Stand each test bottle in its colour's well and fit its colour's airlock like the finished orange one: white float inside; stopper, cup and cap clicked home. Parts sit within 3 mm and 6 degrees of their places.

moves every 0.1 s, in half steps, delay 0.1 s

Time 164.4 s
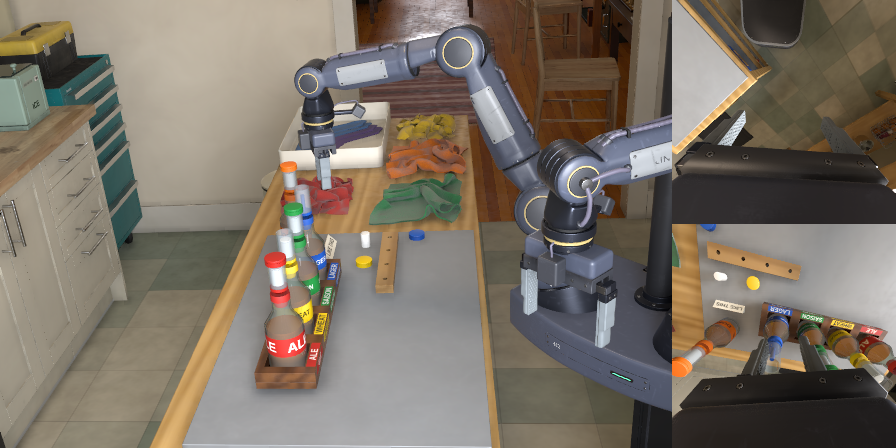C525 R486673669500600500517500401044e558599643 L571661497500600500563500422110e648593509

R536572583500526500500
R533574578502526501500
R534576576502528501500
R533578574500528500500e477532537
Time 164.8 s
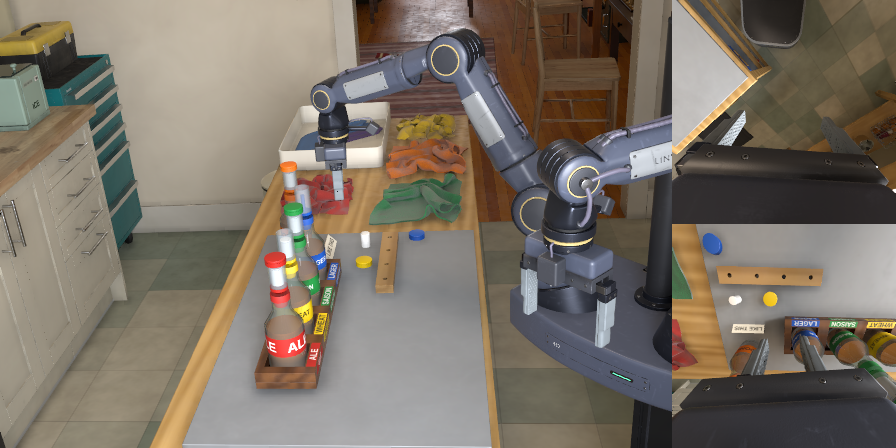C525 R493689687500600500497500400044e555602648 L571661497500600500563500422110e648593509

R531578571500526500500
R531580571502526501500
R531582571502526501500
R530580569500524500500
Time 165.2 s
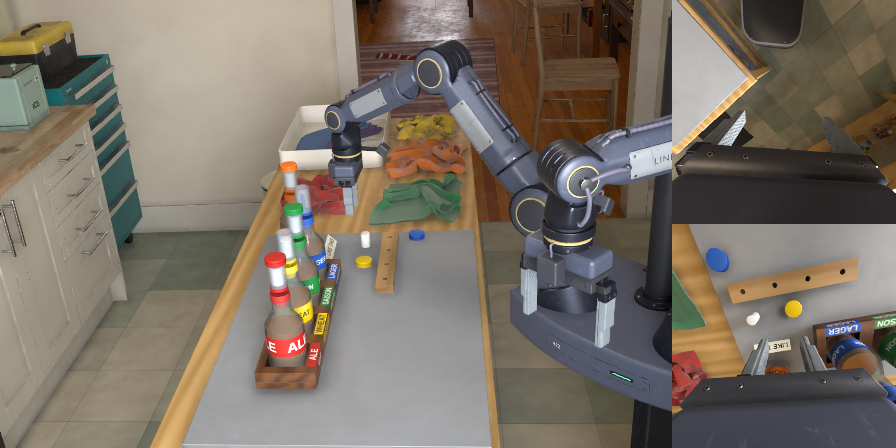C525 R499706703500600500477500403044e549610656 L571661497500600500563500422110e648593509

R526572561500518500500
R525560552502512501500
R515534530
R509512511
